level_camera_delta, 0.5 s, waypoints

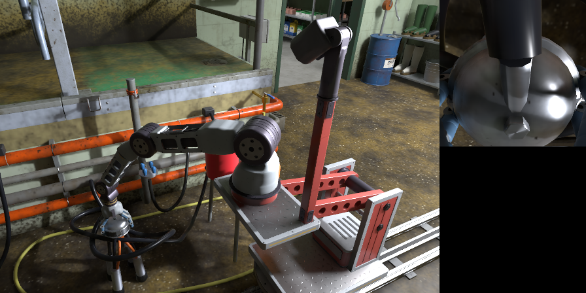R -498 1099 1140, 1 100 0, 90 -1 43, 116, tips 18 -63 147, 18 68 147, -18 68 147, -18 -58 147. Base. Camera 1462, 0 50 87, 100 0 0

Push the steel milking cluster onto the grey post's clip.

R500476501500500500470t500542498i500439496m500439497r500560487
